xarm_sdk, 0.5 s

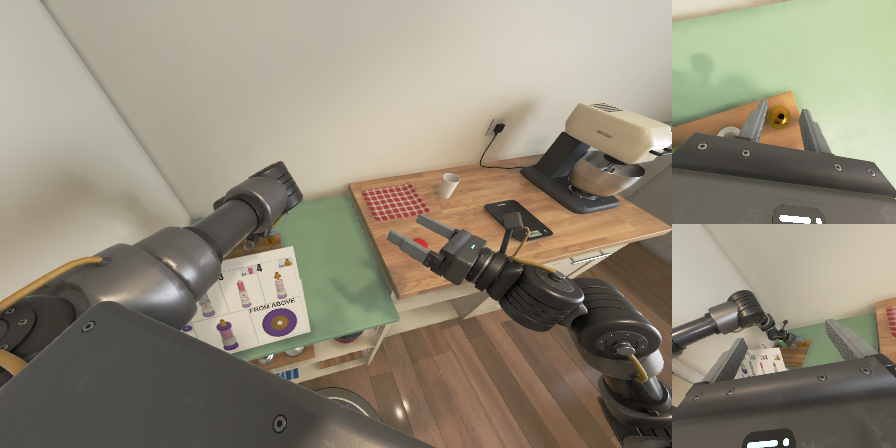R 444 -13 1288, 42 90 -7, 84 -42 -34, 110. L 586 484 924, 58 3 -81, 5 -100 0, 45. Camera 125 26 1615, 63 23 -74, 34 -94 0
right.set_servo_cartesian([443.7, -13.5, 1287.8, -101.8, -70.0, -13.8])
right.set_gripper_position(850)
left.set_servo_cartesian([586.0, 483.6, 923.7, 179.9, -35.5, 2.9])
left.set_gripper_position(349)

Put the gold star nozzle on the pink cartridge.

right.set_servo_cartesian([443.9, -13.3, 1287.7, -101.8, -70.0, -13.8])
left.set_servo_cartesian([587.4, 484.3, 881.2, 180.0, -35.9, 2.8])
left.set_gripper_position(318)
